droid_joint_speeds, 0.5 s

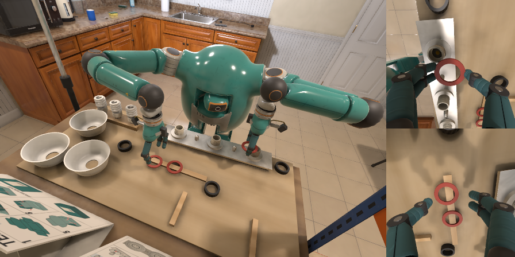R joints 109 64 -73 109 100 -90 -103, 467 -143 945, -1 0 -100, -99 13 1, 70, tips 0 -44 146, 12 42 147, -12 43 147. L joints 102 76 -55 133 -72 98 74, 356 186 987, 0 1 -100, 99 -15 0, 51, tips 0 33 145, 12 -34 146, -12 -35 147. Torso joints 418. Base. Camera 878 64 1462, -74 -14 -65, -26 96 9

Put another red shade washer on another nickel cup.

[0.03, 0.00, -0.06, -0.05, 0.00, 0.03, -0.12, 0.44, 0.000, 0.000, 0.000, 0.000, 0.000, 0.000, 0.000, 0.000, 0.000, -0.14, 0.27, 0.06, 0.20, 0.01, -0.10, -0.09, 0.71, 0.000, 0.000, 0.000, 0.000, 0.000, 0.000, 0.000, 0.000, 0.000, -0.002, 0.000, 0.000, 0.000]
